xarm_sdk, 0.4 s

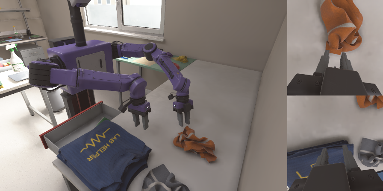R 573 -89 912, 14 0 -99, 99 3 14, 40. L 705 113 859, 27 -14 -95, -47 -88 0, 31. Base. Camera 935 -549 1416, -52 69 -50, 79 61 0
right.set_servo_cartesian([573.2, -89.3, 912.3, 172.1, 0.0, 91.9])
right.set_gripper_position(366)
left.set_servo_cartesian([704.6, 113.4, 858.6, -179.8, -17.9, -28.2])
left.set_gripper_position(284)
base.move(0.0, 0.0, 0.0)

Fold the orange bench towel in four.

right.set_servo_cartesian([573.1, -89.3, 912.1, 172.1, 0.0, 91.9])
left.set_servo_cartesian([712.7, 109.1, 825.4, -180.3, -18.1, -28.1])
base.move(-0.2, 0.0, 0.0)
